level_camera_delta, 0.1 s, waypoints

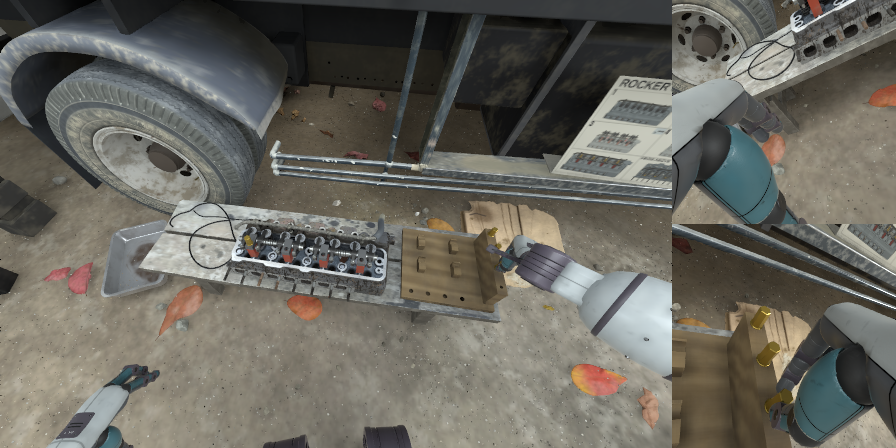R 515 722 351, 4 100 5, 65 -6 76, 1, tips 22 43 152, 25 73 153, 9 55 83. L -431 698 -18, 0 100 0, 10 0 -100, 119, tips 21 13 152, 30 -130 154, 6 -130 154. Base. Head -6 55. Camera 1191, 0 82 57, 100 0 0

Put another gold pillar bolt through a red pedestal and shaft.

R500501499500500500499t502519494i503482494m500500500 L500500500 B500500500
